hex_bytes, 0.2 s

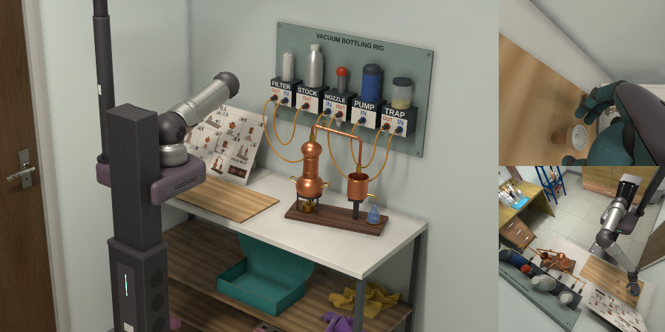R -290 1297 2954, 28 94 18, -54 0 84, 48, tips 15 15 124, 23 78 125, 6 78 125, -10 40 66, -21 39 60. Base. Camera 1354, 0 40 92, 100 -1 0

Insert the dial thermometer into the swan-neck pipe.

8008008008008008009AD7FE83F80C7F77BC8048007B97FA800800800800800800800800800
